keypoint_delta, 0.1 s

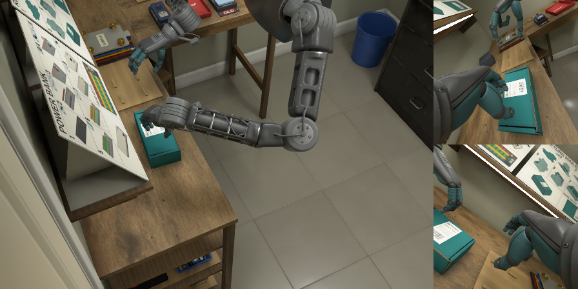R -239 1135 1180, -37 90 -21, -78 -43 -47, 70, tips 15 4 124, 24 89 126, 6 89 126, -10 41 66. L -177 1189 961, -3 100 4, 69 5 -72, 44, tips 15 -19 124, 21 -77 125, 4 -79 125, -13 -76 121. Base. Camera 2110, 0 80 60, 100 0 0

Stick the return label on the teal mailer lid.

R500500500497498497504502501t500500500i500500500m500499500r500500499 L470522542504496497521503491t500492499i500505500m500504500r500504500 B500500500
